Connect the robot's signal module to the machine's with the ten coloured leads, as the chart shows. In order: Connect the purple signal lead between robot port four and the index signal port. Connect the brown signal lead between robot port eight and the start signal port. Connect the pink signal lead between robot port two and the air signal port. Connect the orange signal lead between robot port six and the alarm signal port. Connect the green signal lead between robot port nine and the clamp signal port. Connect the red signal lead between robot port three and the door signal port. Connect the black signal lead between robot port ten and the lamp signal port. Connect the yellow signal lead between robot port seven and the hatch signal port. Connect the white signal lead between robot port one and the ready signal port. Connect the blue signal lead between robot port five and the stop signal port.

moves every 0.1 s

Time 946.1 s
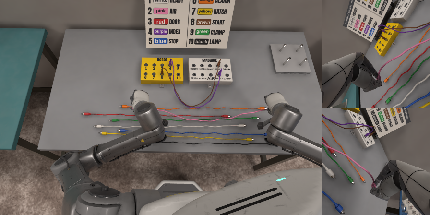C567 R619725348541591500489505599001t516538634i517561636m507549568r489547560e668678264 L472725352460591504494501400000t517461635i517438636m507451567r489453560e419704280

R471471537496497520500t503528489 L507471541500499480500t503480493i504520492e505492521
R470474537497497521500t503528489 L507474541500499480500t503478492i503523490
R469477537497497521500t503528488 L507478542500499480500t504475490i501527488
R468484540497497520500t503528488 L507486544500499480500t504472488i502529486
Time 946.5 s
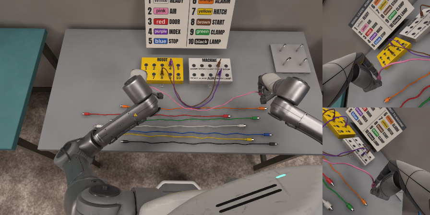C567 R606716363514599496483506598001t516538634i517561636m507549568r489547560e664676277 L476715369486599501495500400001t517461635i518438636m507451567r489453560e422701289

R467491542497497520500t503528488 L507493547501500479500t505471488i505530486
R465498544497497520500t503528488 L507499549501500479500t505471488
R465501544498497520500t503528488 L507502548500499480500t505471488
R465502544498497520500t503528488 L507503548500499480500t505471488
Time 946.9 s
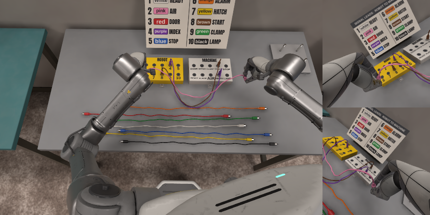C567 R591714381487599491477506597001t516538634i517561636m507549568r489547560e655678290 L481714389515599499496500400000t517461635i517438636m507451567r489453560e427700296

R466503543498498520500t503528489 L508504547501499480500t505471488
R466504543498498520500t503528489 L508504548501499480500t505471488
R466506543498498520500t503528488 L508506547501498481500t505471488
R468515539498498518500t503528488 L507512543501498482500t504471488
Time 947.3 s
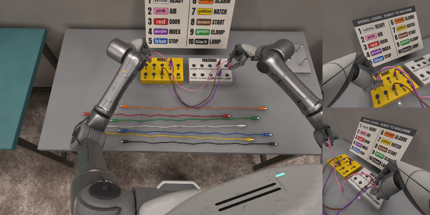C567 R578715397464592486472504596001t516538634i517561636m507549568r489547560e642681303 L485715407538592498496499400000t517461635i517438636m507451567r489453560e435697305

R470527534498498517500t503528488 L506521537501498483500t504471488
R479537520499499512500t503528488 L503528523501499488500t504471488
R488540506500500507500t503528488 L501532509501499493500t504471488
R495536495501501503500t503528488 L500533499t504471488
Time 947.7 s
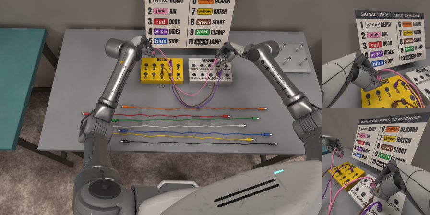C567 R566729409445582481468501595001t516538634i517561636m507549568r489547560e629685309 L488726420557582498497499400000t517461635i517438636m507451567r489453560e441696309

R496527491t503529488i505472487 L500530497501499499500t504471488
R497517491t503529488 L500523498t504471488
R497511492t502523491i504477490 L500519499t504471488
R498506494t501515495i502484494 L500513499t504473489i505528487
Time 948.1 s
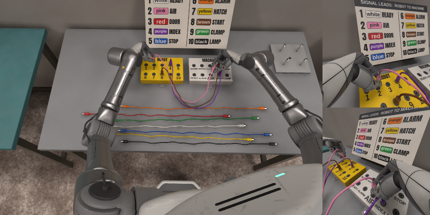C567 R565737406444581483469499595001t516538634i518561636m507549568r489547560e628689307 L488736420558581499498500400000t517461635i517438636m507451567r489453560e443698308

R498503495t501514496i502486495 L500508499t503481493i504520492
R499501496t501514496 L499503499t502486496i502515495
Rt501515496 Li501516494
Rt501515495
